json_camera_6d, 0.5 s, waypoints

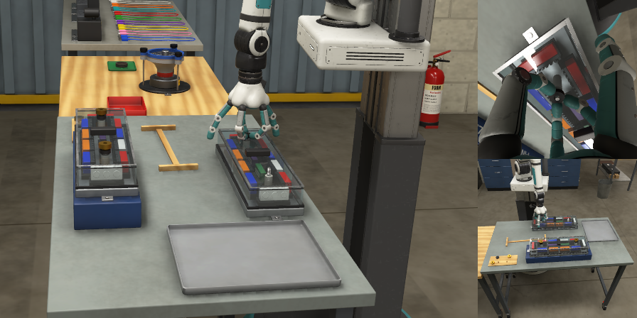R 20 -56 2057, -5 94 35, 27 35 -90, 20, tips 0 -18 132, 89 -29 145, 10 14 132, -11 14 132, -89 -29 145. Base. Camera 1583, 5 -94 -35
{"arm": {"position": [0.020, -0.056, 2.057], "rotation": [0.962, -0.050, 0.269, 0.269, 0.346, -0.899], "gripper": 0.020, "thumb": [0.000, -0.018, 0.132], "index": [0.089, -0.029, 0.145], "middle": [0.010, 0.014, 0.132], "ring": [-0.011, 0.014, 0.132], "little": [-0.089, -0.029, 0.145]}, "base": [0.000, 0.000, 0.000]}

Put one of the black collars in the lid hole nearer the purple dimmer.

{"arm": {"position": [0.020, -0.052, 2.059], "rotation": [0.962, -0.049, 0.270, 0.270, 0.345, -0.899], "gripper": 0.005, "thumb": [0.000, -0.016, 0.130], "index": [0.089, -0.029, 0.146], "middle": [0.009, 0.013, 0.131], "ring": [-0.010, 0.011, 0.130], "little": [-0.090, -0.029, 0.145]}, "base": [0.000, 0.000, 0.000]}
